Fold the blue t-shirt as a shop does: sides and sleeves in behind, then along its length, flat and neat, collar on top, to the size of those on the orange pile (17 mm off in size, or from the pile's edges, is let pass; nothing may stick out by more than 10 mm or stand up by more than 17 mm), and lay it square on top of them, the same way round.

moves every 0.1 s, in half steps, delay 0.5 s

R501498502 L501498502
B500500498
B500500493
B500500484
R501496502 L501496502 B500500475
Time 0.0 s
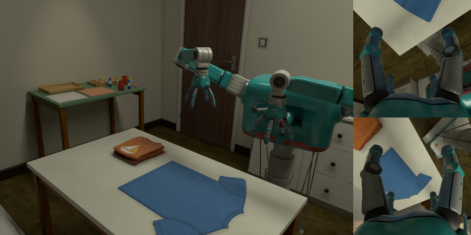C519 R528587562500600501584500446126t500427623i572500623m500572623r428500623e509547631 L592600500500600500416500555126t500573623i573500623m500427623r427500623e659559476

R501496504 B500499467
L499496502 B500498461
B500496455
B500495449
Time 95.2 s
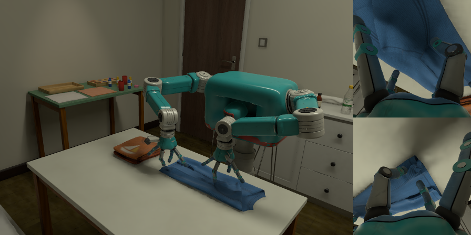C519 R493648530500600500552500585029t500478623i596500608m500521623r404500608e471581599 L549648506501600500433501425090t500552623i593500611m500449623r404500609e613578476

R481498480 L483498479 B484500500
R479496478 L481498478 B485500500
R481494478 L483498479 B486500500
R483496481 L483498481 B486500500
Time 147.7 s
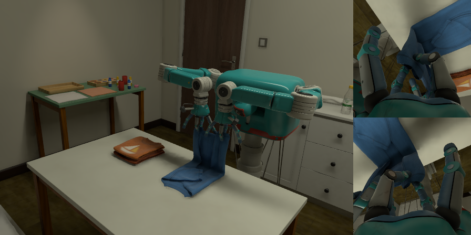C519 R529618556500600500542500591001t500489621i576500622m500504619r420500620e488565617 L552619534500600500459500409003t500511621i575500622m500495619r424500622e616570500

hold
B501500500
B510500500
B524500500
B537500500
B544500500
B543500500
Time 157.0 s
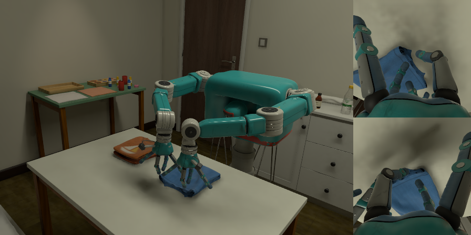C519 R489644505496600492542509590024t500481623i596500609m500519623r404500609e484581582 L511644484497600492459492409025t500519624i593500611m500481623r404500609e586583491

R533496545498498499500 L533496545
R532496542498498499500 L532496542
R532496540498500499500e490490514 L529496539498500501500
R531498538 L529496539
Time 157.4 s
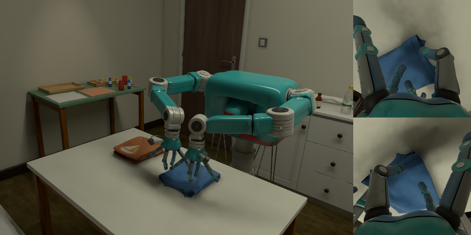C519 R496643514495599490542511590043t500472623i596500609m500528623r404500609e476579590 L518643492495599490459489409043t500528624i593500611m500472624r404500609e593581485

R527498537498500501500 L527496537498500501500
R527500537 L525498536
R527500537498500501500 L525500536498500499500
R526500534 L524502534498500501500
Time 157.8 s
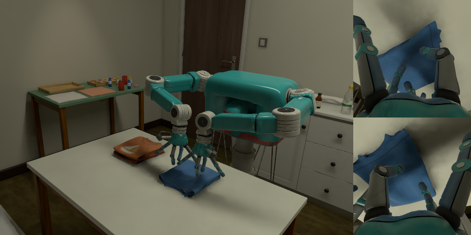C519 R504642525495599488541513590043t500471623i596500609m500528623r404500609e472578595 L527643503494599488459487410044t500528624i593500611m500471624r404500609e597580483

R524500532498500499500 L523502536498500501500
R524502532498500501500 L524502534498500501500
R524504532498500501500 L522502531496500501500
R523504529 L521504529
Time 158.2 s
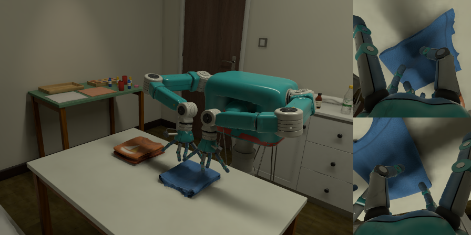C519 R510643533494599486541515590043t500471623i596500609m500528623r404500609e470576598 L532643511493599486459485410044t500528624i593500611m500471624r404500609e598580482

R521504529498500501500 L519506528498500501500
R519506528 L519506528498500501500
R518506526498500501500 L520506526498500501500
R514504518 L514504518
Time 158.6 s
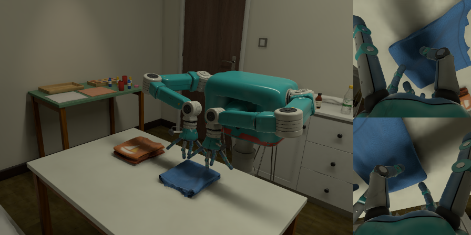C519 R515643540493598484541518589043t500471623i596500609m500528623r404500609e469577600 L538644519492598484459482411044t500528624i593500611m500471624r404500609e598580482

R507500510 L506500510
R503498503
hold
hold
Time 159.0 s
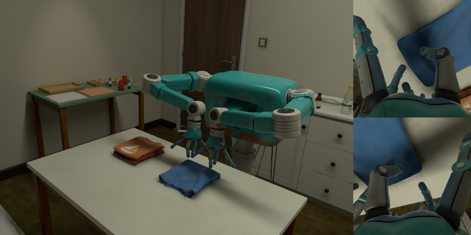C519 R520645546492598482541520589043t500471623i596500609m500528623r404500609e468578601 L542646525491598482459480411044t500528624i593500611m500471624r404500609e596581483

hold
hold
hold
R500498500
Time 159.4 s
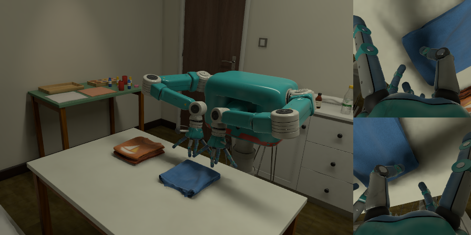C519 R521646548491598481541521589043t500471623i596500609m500528623r404500609e468578601 L544646527491598481459479411044t500528624i593500611m500471624r404500609e596582483

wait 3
R502502501 L502502501
R502506501501500498500 L502506501502500499500
R500508500502500499500 L500510500
R499510498504500499500 L501510498502500499500
R501512498505500497500 L501514498505500497500
R501514498505500497500 L501514498505500497500
R501516498505500497500 L500516500505500497500
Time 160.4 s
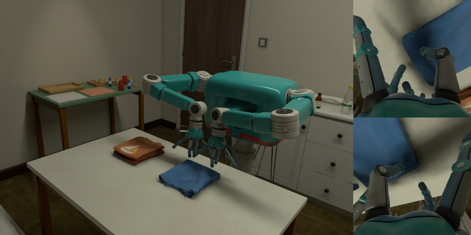C519 R521646548491598481541521589043t500471623i596500609m500528623r404500609e468578601 L544647527491598481459479411044t500528624i593500611m500471624r404500609e596582483

R500516500 L500516500505500497500
R500514500504500499500 L501514498505500497500
R501514498505500497500 L500514500504500499500
R501514498505500497500 L501514498504500499500
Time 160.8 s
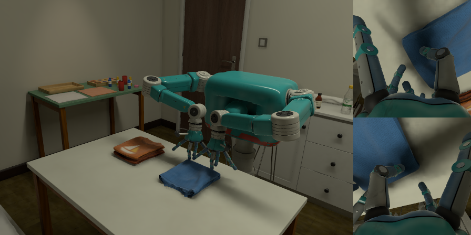C519 R521649548493598484541518589043t500471623i596500609m500528623r404500609e469580600 L543649527492598484459482411044t500528624i593500611m500471624r404500609e596584483

R498512499504500499500 L500510500502500499500
R500508500 L502508501502500499500
R500506500502500499500 L502508501502500499500
R500504500
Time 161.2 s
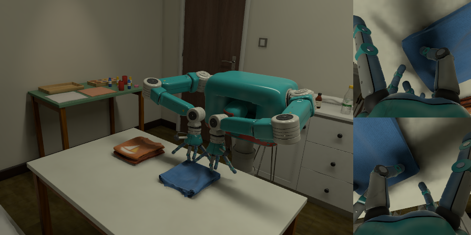C519 R521653547495599488541513590043t500471623i596500609m500528623r404500609e469583600 L543654526495599488458487410044t500528624i593500611m500471624r404500609e597587483

L500500500
Lt500501500
hold
hold
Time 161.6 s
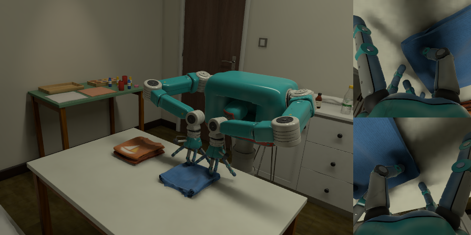C519 R521656547496599491541510590043t500472623i596500609m500528623r404500609e470585599 L543657526496599491458490410044t500528623i593500611m500471624r404500609e598589482

Rt500498501 L502500501t500502500
R502502501 L502502501
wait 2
L500502500
Rt500497501
hold
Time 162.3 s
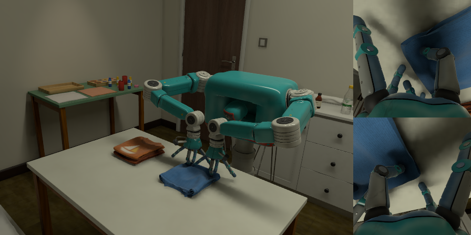C519 R521657547497600491542509591043t500472623i596500609m500528623r404500609e470585599 L543657526496600491458490410044t500528623i593500611m500471624r404500609e598590482

hold
R500502500 Lt500502501
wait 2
Rt500503501m500495500 Lt500498501i503500497m500505500
R499502498t500504500 L499502498502500499500t500497501m500506500
Rt500505500m500494500 L499500496t500496501
R499500498t500505500m500494500 L500500494t500496500m500506499
R497500495504498499500m500494499 L499502496502500499500t500495500m500506500
R497500495509500498500t500504500m500494499 L497500495507500496500t500495500m500506500
R497500495512500495500t500504500m500494500 L498498493514500494500m500505500
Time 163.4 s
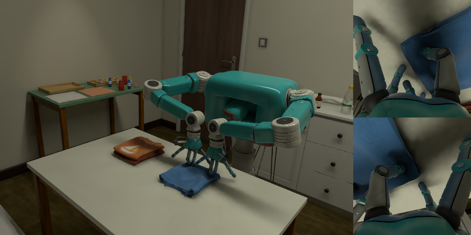C519 R521657547496600491542510590040t500473623i596500609m500527624r404500609e470585599 L543658526496600491458490410041t500528623i593500611m500473624r404500609e598590483

R496498493519500493500t500504500 L498500493519500491500t500496501m500506500
R496500493524500490500t500504500m500495500 L498500493524500490500t500496501m500506500
R496502493524500490500t500503501m500494500 L498500493524500490500t500496501m500506500
R495502495521500491500t500503501m500494500 L500502494522500489500t500496500m500507499
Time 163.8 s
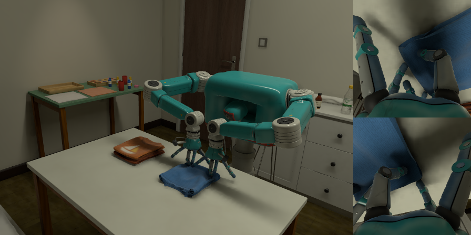C519 R520657545497600493541508591028t500479623i596500609m500520623r404500609e470585598 L543657524497600493458492409029t500522623i593500612m500480623r404500609e598590482

R497502495517500492500t500502501m500494499 L500504494517500492500t500496500m500507499
R497504497512500495500t500503501m500493499 L499506496512500495500t500496500m500507499
R498504499t500503501m500492499 L501504496505500497500t500497501m500507499
R498504501500500500500t500503501 L501504498500500500500t500497501m500508499
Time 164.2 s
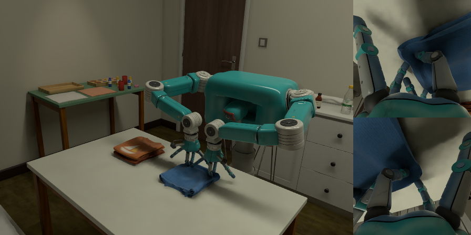C519 R520656544503600506541493591017t500485622i596500609m500516624r404500609e472585595 L542657523503600507458508409018t500516623i593500612m500485624r404500609e600591481

R499504502498500501500t500503501m500491498 L502504501496500501500t500497501m500504498
R499504504498502501500t500504501m500491500 L502502501
R499504504t500502499m500490495 L502504501498500499500t500494497i503500497m500515492
R499504504499500502500t500510495i497500503m500479488r504500503 L502504501t500489493i501500500m500524486r503500503
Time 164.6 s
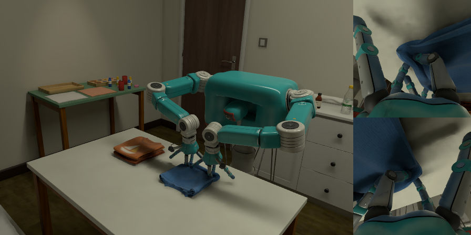C519 R519656542508598517540482590009t500490622i596500609m500512625r404500609e474587593 L541657521508598517459519411009t500510622i593500612m500488625r404500609e602593481

R499504504t500516490i495500504m500469481r505500504 L502502501t500486490i497500502m500530481r506500505
R499502502t500517490m500469481r505500504 Li495500503r506500505
Ri495500504r505500504 Li495500504r506500505
Ri495500504m500470480r505500504 Li494500504r505500504
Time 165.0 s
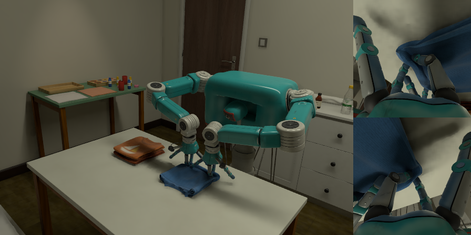C519 R519656542507599514541484590004t500493624i596500609m500510627r404500609e474586593 L541656521507599515459517410007t500508623i593500612m500488625r404500609e602593481

Ri494500504r506500504 Li494500504r505500504
Ri494500504r506500504
Ri494500504r506500504 Li495500503r503500502
Ri494500503r506500503 Li495500503
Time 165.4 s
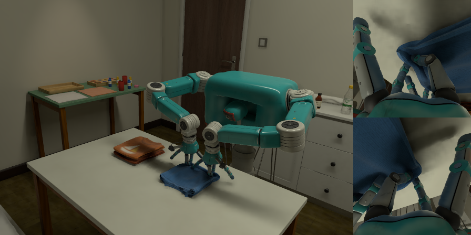C519 R519656542507599514541484590000t500493623i591500613m500507626r408500612e474586593 L541656521507599515459517410002t500507622i589500614m500491624r409500613e601593481

R498502501i495500503r506500503 L502500501
R498492501i496500502r506500503 L502490499498500501500r501500501
R498484501498500501500i496500502r505500503 L501482498496500501500r502500501
R498478499495500503500 L500476500496500501500r501500501
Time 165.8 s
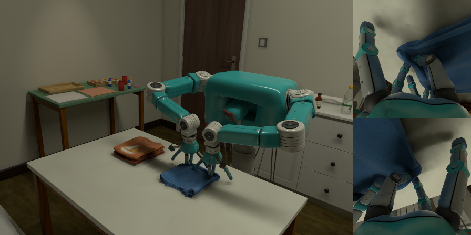C519 R519656542507599514541484590000t500493623i585500617m500506626r415500617e474586593 L541656521507599515459517410002t500507622i583500618m500491624r414500617e601593481

R500474500t500517489 L501472502496500501500
R500472500498500501500i498500501 L500472500495500503500
R500474500496500501500i498500501 L500474500
R500474500495500503500 L500474500498500501500r498500499
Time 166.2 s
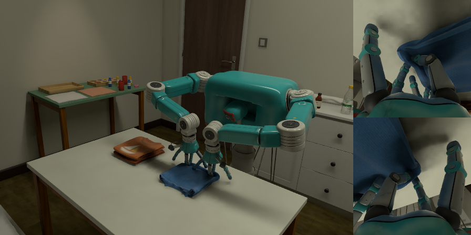C519 R519654542507599514541484590000t500493623i580500620m500506626r421500620e474586593 L541655521506599514459515410002t500507622i579500621m500492624r415500617e602592481

R500474500 L500474500496500501500
R500474500498500501500 L502474499496500501500
R500474500496500501500 L502474501495500503500
R500474500496500501500 L500474500
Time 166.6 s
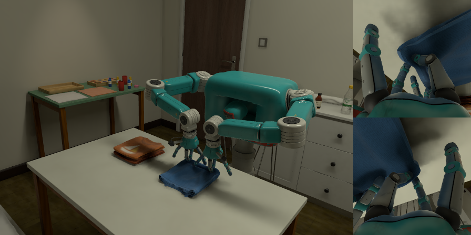C519 R518649542505599511541488590000t500493623i577500622m500506626r424500622e473583594 L541650521505599511459512410002t500508622i579500621m500492624r417500619e601589480

R501476502497500503500 L500474500496500501500
R501476502497500503500 L500474500496500501500
R500476500496500501500 L500474500498500501500
R500484500 L502484501498500501500
